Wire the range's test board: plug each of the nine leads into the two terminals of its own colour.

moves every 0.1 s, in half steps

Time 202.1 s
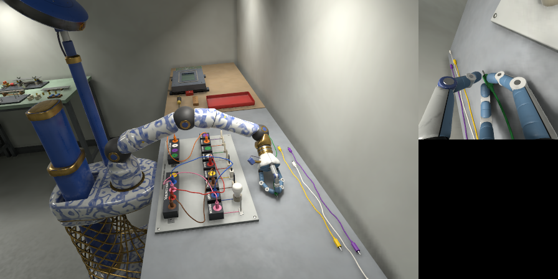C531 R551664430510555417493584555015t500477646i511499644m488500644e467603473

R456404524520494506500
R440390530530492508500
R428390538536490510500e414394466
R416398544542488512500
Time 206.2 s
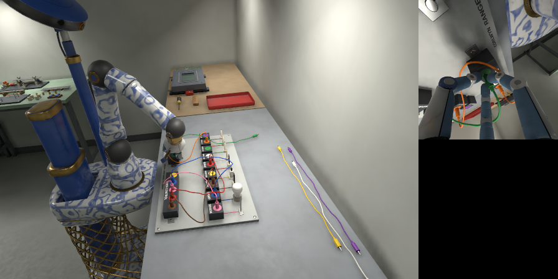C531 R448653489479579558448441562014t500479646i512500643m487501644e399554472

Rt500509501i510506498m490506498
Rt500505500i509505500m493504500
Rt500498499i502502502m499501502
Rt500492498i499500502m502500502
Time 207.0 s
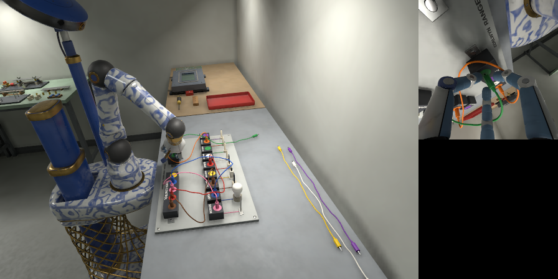C531 R448653489479579558448441562025t500479645i519508645m481508645e399554472

Rt500505503i499500501
Rt500505502
Rt500503501
Rt500498499
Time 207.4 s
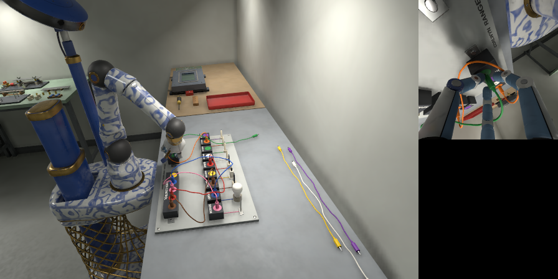C531 R448653489479579558448441562021t500484648i518508646m482508645e399554472

Rt500495498i499501500
Rt500495497
Rt500498499m501501501
R500496500492500498500
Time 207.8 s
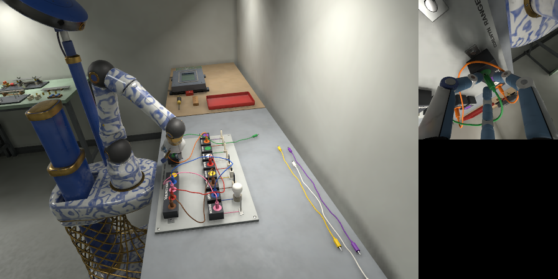C531 R448653489479579558448441561023t500480646i517509646m482508646e399554472

R500490502480500492500e460498528
R498484506464500486500i500500501e430498546
R498480508450498482500
R498480508444500480500
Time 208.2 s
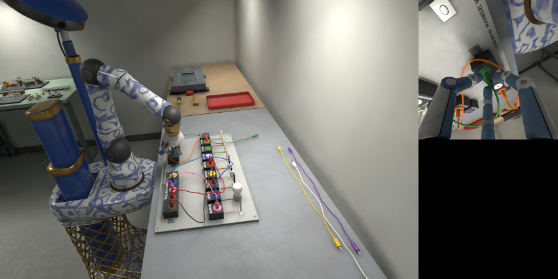C531 R448651489486592538444462573023t500480646i517509646m483509646e387554480

R498480510446500480500i499501500
R498484508454500484500
R498488506464500488500m500501500
R500492504476500492500
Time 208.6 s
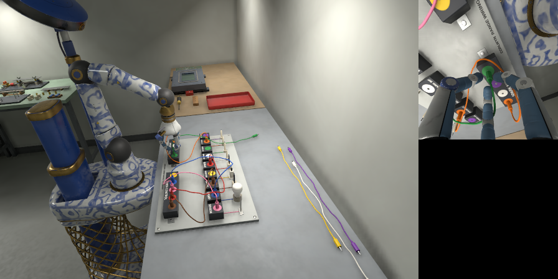C531 R448648490498600505441495581023t500480646i517510646m483509646e373557489

hold
hold
hold
R498502502t500504500i496497500m504498500
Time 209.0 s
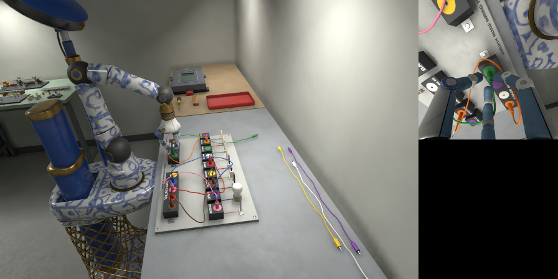C531 R448647491500600500441500581023t500480646i517510646m483509646e371557489

hold
R498502502t500504500i496497500m504498500
Rt500504500i496498500m504498500
R500502500t500504500i496498500m504498500
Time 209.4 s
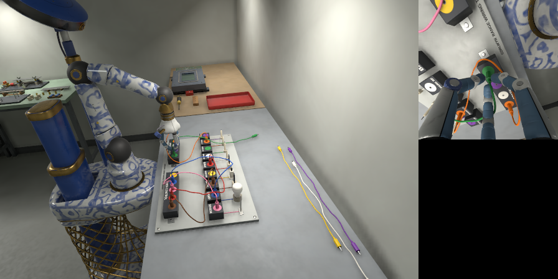C531 R448648491500600500441500581014t500485646i513507647m487507647e371557489

R500502500t500504500i495498500m504498500
R500510500t500504500i495497500m504497500
R500516500t500504500i495497500m505497500
R500522500t500504501i500500499m501500500
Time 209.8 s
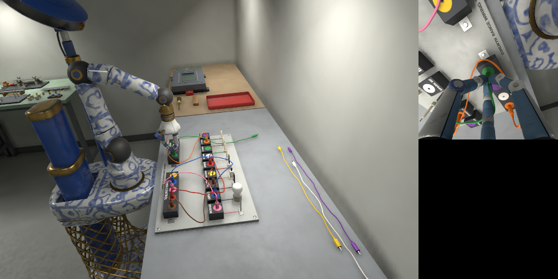C531 R448649491500600500441500581004t500490646i508504647m490505647e372557489

R500524500t500506497i491496495m509496495
R500520500t500506497i490495495m510495495
hold
hold
R500506500m509496496
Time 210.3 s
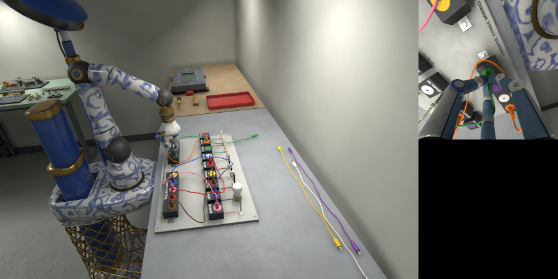C531 R448650491500600500441500581003t500491647i508504646m492504647e372557489

R500500500t500502498i495498497m504498497
R500498500t500495499i503503499m497503499
R502492500t500490500i509506500m492506500
R504474500t500490500i509507500m491506500
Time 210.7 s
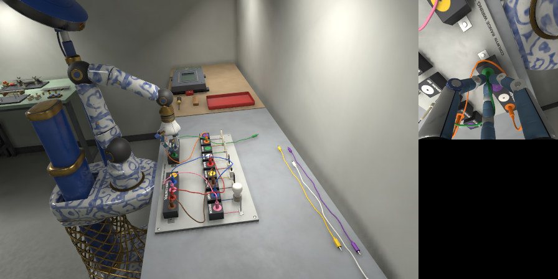C531 R448649491500600500441500581011t500486646i511506646m489506646e372557489

R508454502502504500500i507505501m491506501
R522430508512526502500t500498500m494504500
R542416514524550504500i501500500
R560424518534566506500m501500500
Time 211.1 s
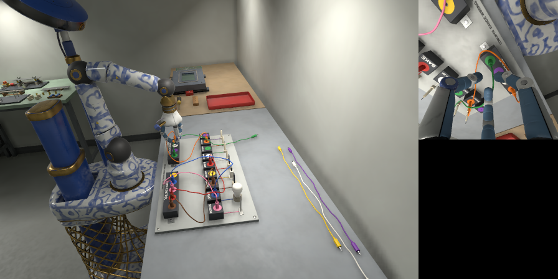C531 R452636493499600508456492590027t500479646i518510647m480512646e373557489

R570442522538574506500m502499500
R574460524536578512500
R576472526536578518500m501499500
R574482526536578522500
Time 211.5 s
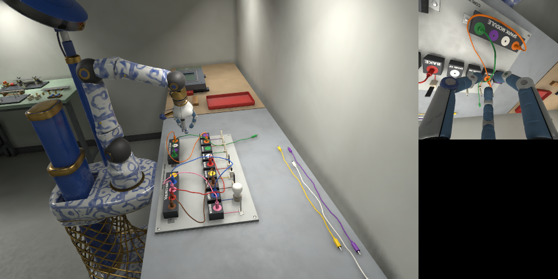C531 R465627498502595530502470595025t500480646i518510646m482511646e385554483

R572488524536578524500
R570494524534576528500
R570498524534576532500
R568500524534574536500
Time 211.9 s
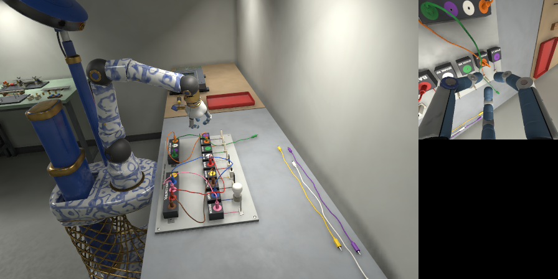C531 R482624504507585552563456564025t500480646i518510646m482510646e398554476

R564502524532572536500
R564506522532572538500
R564508522532572542500
R564508524532570544500
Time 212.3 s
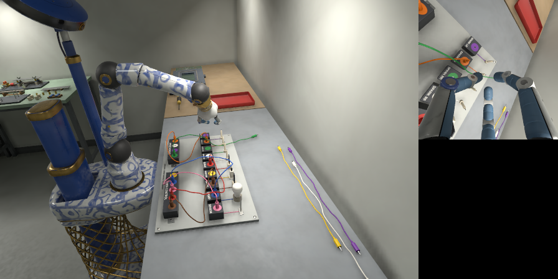C531 R494625509513576564592468520025t500480646i518510646m482510646e408556470

R562510524532568544500
R562512526532568546500e540514478
R562514526532568548500
R562518524532566548500
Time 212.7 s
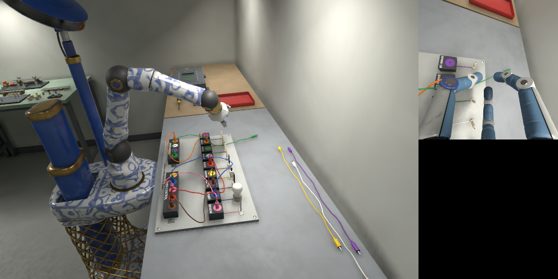C531 R509627515522566572593507464025t500480646i518510646m482510646e417559465

R562520526532564550500
R562526528532564550500
R562530528532564550500
R560536528534564550500
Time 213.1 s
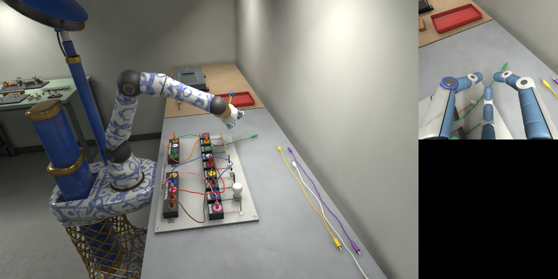C531 R522631521532559574559548435025t500480646i518510646m482510646e427563464

R560542528534564550500
R558552530534564550500
R554562532534564550500
R548574530534562548500
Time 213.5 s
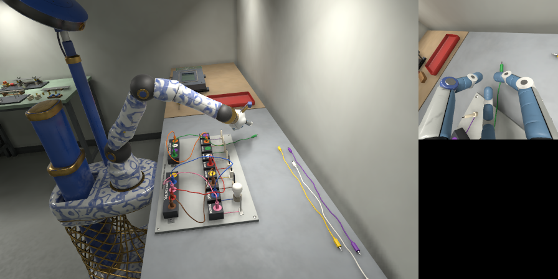C531 R535642527543556571505577437025t500480646i518510646m482510646e437568466

R540582528534558544500
R526578522524544532500
R514562514514526520500
R504534508506512508500
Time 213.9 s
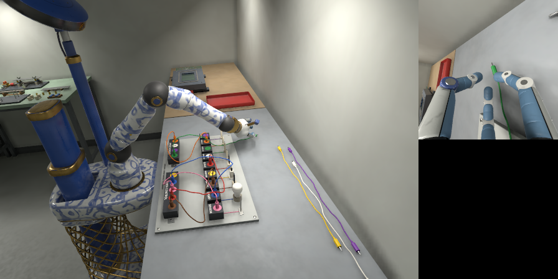C531 R541657532551555567468584456025t500480646i518510646m482510646e446576466

hold
hold
hold
R512498516500498500500
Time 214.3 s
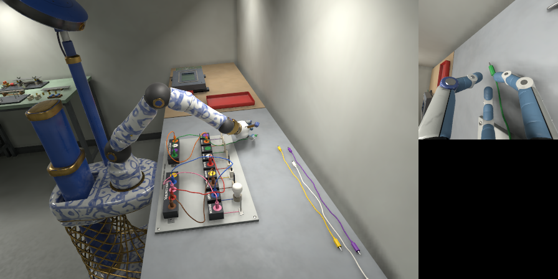C531 R542658532552554566466584457025t500480646i518510646m482510646e447576466

R524498530
R528504536500498500500
R524510534
R516520522500498498500
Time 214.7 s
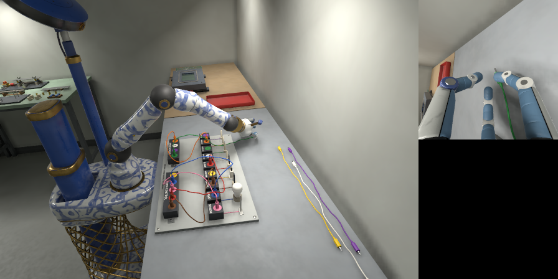C531 R546659538550555567467584457025t500480646i518510646m482510646e451580470

R508530510
R504530502
R500528502
R500522500
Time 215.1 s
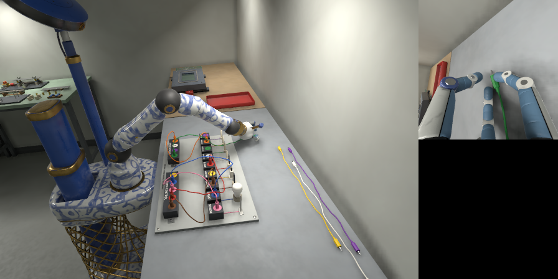C531 R548665540550554567468584457025t500480646i518510646m482510646e455584469

R500516498
hold
Ri501504501m500504501
Ri501506501m500505501
Ri501506502m500506502
Rt500498500i488497500m511498501
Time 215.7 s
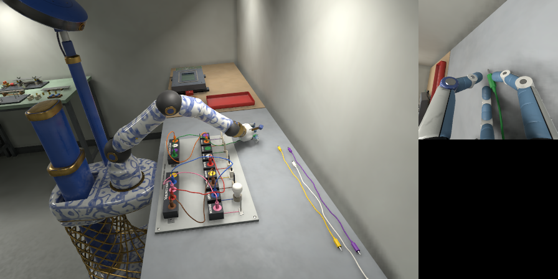C531 R548666540551554567468584457023t500480646i517506645m482506646e456585468

Ri481492491m519493492
R502506502i483493491m517494492
Ri488498493m512500494
Ri489502495m511502496
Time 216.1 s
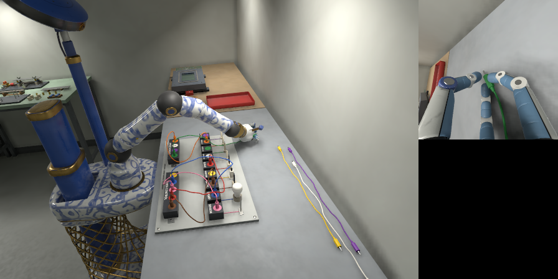C531 R548667540551554567468584457015t500478646i512500644m488501645e456586468

Ri488502496
Rm510502497
hold
hold
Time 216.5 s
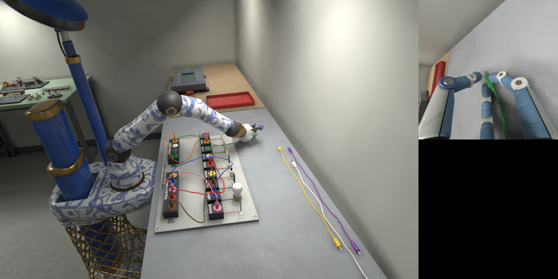C531 R548667540551554567468584457015t500478646i512502645m488502645e456586469

hold
Ri480494488m520494488
Ri478494487m521494487
hold
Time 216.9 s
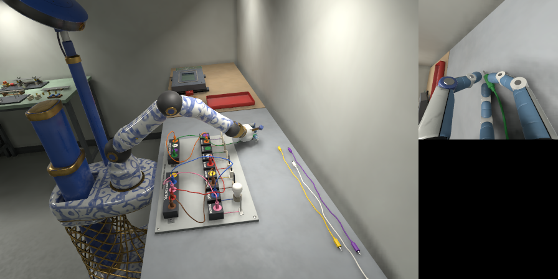C531 R548667540551554567468584457014t500478646i512501644m489501645e456586468

Ri480497489m520496489
Ri480498489m520497489
hold
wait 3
R492478496
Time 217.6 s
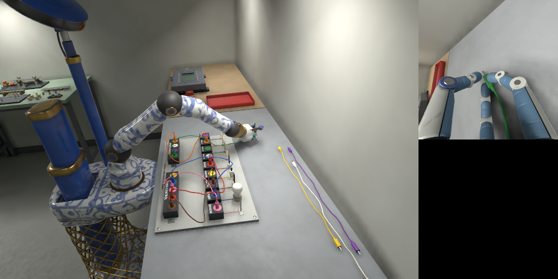C531 R548667540551554567468584457014t500478646i511500644m489500644e456586468

R486452490498500500500
R478420484490494498500
R470398482482486498500
R464378478474480498500
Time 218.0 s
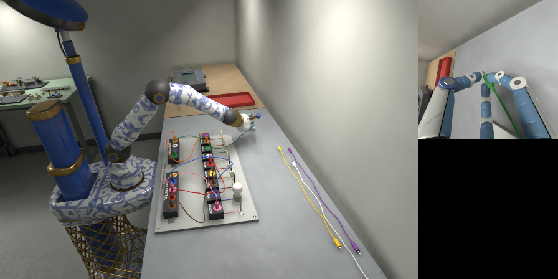C531 R543653537548558566471581450014t500478646i511500644m489500644e446575473

R460370474468474496500
R458368472462470496500
R456372470458470496500
R452374468454468494500
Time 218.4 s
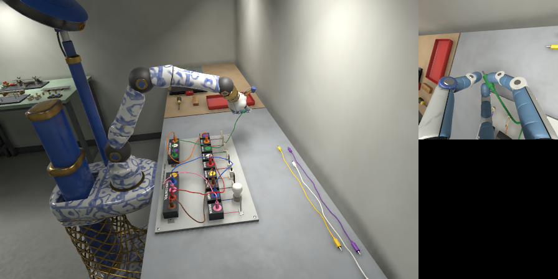C531 R533623531537575555488563423014t500478646i511500644m489500644e431565479

R450374466452464494500
R446376466450464496500
R442380464448462496500
R436384462448462494500
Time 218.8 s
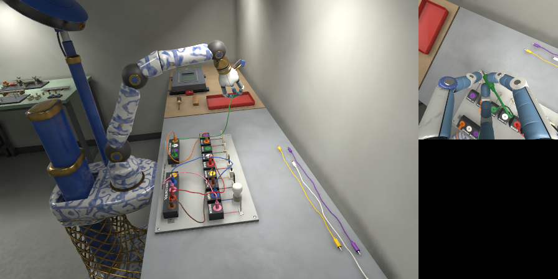C531 R520599522529589534513532406014t500478646i511500644m489500644e425562482

R432388460448460494500
R426392456446460494500
R420398454446460494500
R416414454450464496500
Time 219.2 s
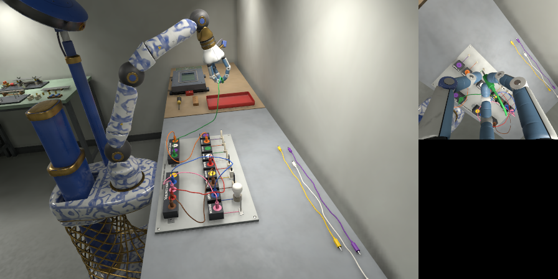C531 R507580513529595511537500407014t500478646i511500644m489500644e421560484

R418436454454468496500
R426478458460472498500
R436520466466474498500
R452568476464474498500
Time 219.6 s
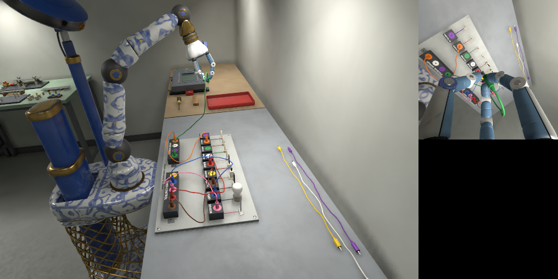C531 R492574504532594490555473421014t500478646i511500644m489500644e407556482

R464604484460470496500
R478626494458468496500
R486636500458470496500
R492638504462472496500
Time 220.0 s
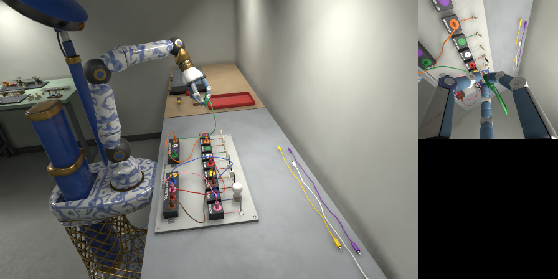C531 R487602502541586468569449449014t500478646i511500644m489500644e393554478

R492638504468474496500
R492638502476480498500
R496636502486488500500
R496626500494494500500
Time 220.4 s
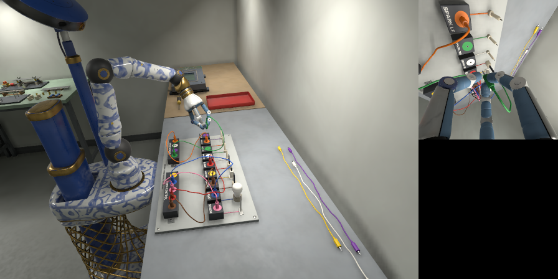C531 R486630502547579461573440467014t500478646i511500644m489500644e395554479

R496610500
R496584500
R498560500
R498530500
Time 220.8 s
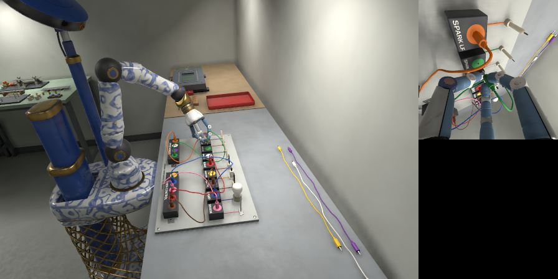C531 R486647502547579461573440467014t500478646i511500644m489500644e401555483

hold
R500500500
hold
hold
R500506500500502498500
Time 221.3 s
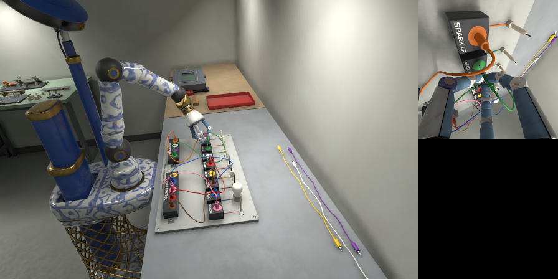C531 R486647502547579461573440467014t500478646i511500644m489500644e402555483

R498512500500504498500
R498516502500502498500
R500516500
R500516500
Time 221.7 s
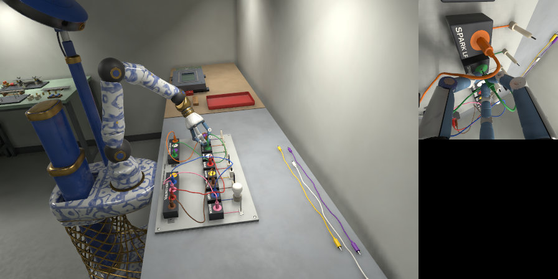C531 R486650502548578460572439466014t500478646i511500644m489500644e404555484

R500514500
R500510500
R500508500
R500510500
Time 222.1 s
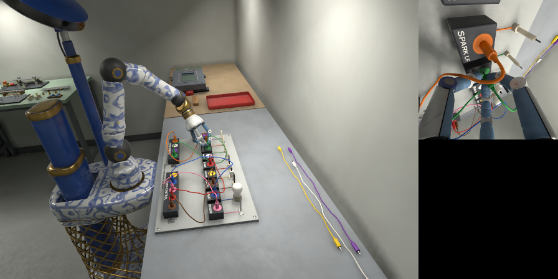C531 R486652502548578460572439466014t500478646i511500644m489501644e405556485

R500510500
hold
R500504498t500497501
Rt500496502
Rt500494502
Rt500499502i499502497m502502497
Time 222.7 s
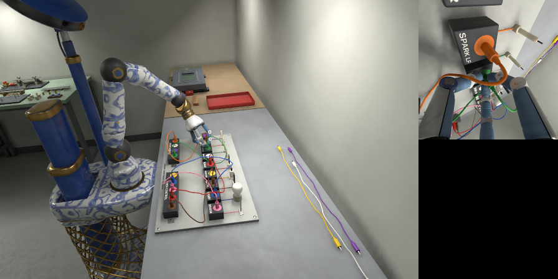C531 R486653502548578460572439466013t500479646i511500644m489501644e405556485

Rt500501503i510506499m490506499
Rt500503503i510506499m490506499
Ri510506498m490505498
Rt500499501i506503500m494503500
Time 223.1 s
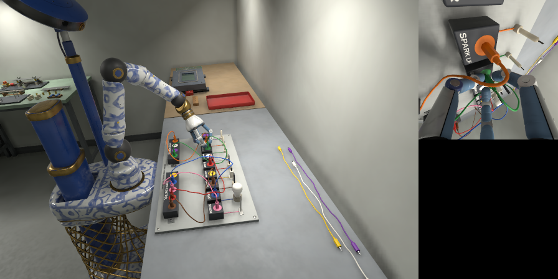C531 R486653502548578460572439466023t500484648i521505642m480506642e405556485

Rt500495499i501500501m499501501
Rt500492498m501499502
Rt500490497i498499501
Rt500490498
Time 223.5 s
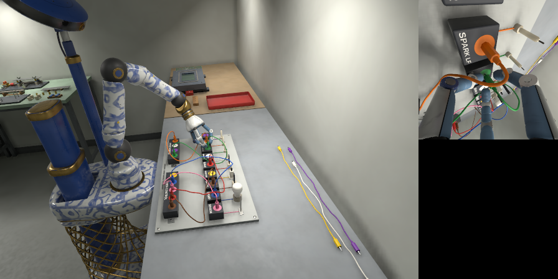C531 R486653502548578460572439466028t500480644i522506643m479507644e405556485

Rt500492501
Rt500497505
Rt500500507
hold
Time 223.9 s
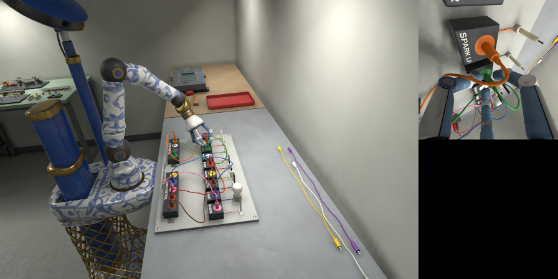C531 R486653502548578460572439466028t500479645i521506643m479506644e405556485

hold
hold
R504498498510502512500t500495502
R506490496520502524500
